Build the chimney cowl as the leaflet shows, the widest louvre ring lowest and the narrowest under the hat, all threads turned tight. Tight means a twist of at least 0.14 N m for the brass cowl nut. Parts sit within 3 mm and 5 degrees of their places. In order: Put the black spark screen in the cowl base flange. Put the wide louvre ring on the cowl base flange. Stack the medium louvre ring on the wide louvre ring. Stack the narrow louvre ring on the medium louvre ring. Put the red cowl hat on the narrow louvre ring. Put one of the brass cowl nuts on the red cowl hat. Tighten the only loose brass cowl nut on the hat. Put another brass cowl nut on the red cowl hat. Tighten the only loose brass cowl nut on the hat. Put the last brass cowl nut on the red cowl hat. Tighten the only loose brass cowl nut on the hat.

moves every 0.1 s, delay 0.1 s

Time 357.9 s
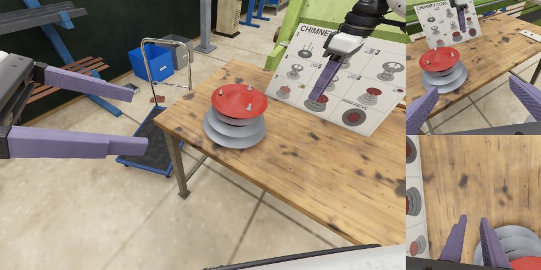C550 R593581355496600495425494434024e616533287 L474546297579552531541492409128e387576257

R533511491500501499500
R521506494500501499500
R509503497
hold
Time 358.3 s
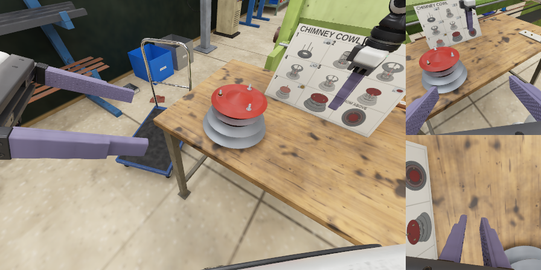C550 R606586352497600495424494436024e621533282 L474546297579552531541492409128e387576257

R500500500
hold
B500500499
B500500491
B499500477
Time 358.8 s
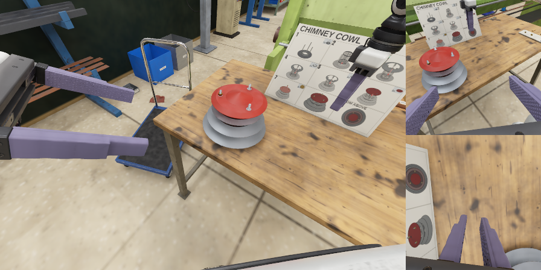C550 R606586352497600495424495436024e621533282 L474546297579552531541492409128e387576257

R502500499 L501500500 B499500461
B499500447
B499500438
R500500500 L501500500 B499500434
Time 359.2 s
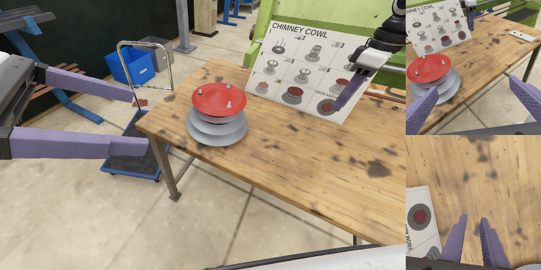C550 R606586351497600495424495436024e621533282 L474546297579552531541492409128e387576257

B499500433
B499500437
B499500445
B500500457
